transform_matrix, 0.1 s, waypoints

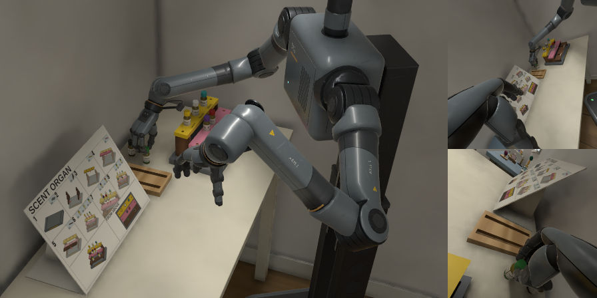R 514 -378 65, 0 0 -100, 75 66 0, 13, tips 16 30 123, 25 60 125, 6 59 125, -13 40 64. L 431 303 453, 1 0 -100, -36 93 -1, 96, tips 17 13 122, 29 -106 123, 6 -107 125, -18 -107 121. Base. Camera 619 1311 1308, -18 -79 -59, -98 19 4
right matrix: -0.657 0.754 0.000 0.514 0.754 0.657 -0.001 -0.378 -0.001 -0.001 -1.000 0.065; gripper: 0.013; thumb: 0.016 0.030 0.123; index: 0.025 0.060 0.125; middle: 0.006 0.059 0.125; ring: -0.013 0.040 0.064
left matrix: -0.932 -0.363 0.007 0.431 -0.363 0.932 -0.004 0.303 -0.005 -0.007 -1.000 0.453; gripper: 0.096; thumb: 0.017 0.013 0.122; index: 0.029 -0.106 0.123; middle: 0.006 -0.107 0.125; ring: -0.018 -0.107 0.121
base: 0.000 0.000 0.000

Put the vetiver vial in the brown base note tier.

right matrix: -0.660 0.751 0.005 0.509 0.751 0.660 0.001 -0.369 -0.003 0.004 -1.000 0.115; gripper: 0.000; thumb: 0.018 0.041 0.121; index: 0.024 0.054 0.123; middle: 0.006 0.055 0.123; ring: -0.013 0.040 0.060
left matrix: -0.932 -0.362 0.003 0.431 -0.362 0.932 -0.005 0.303 -0.002 -0.006 -1.000 0.454
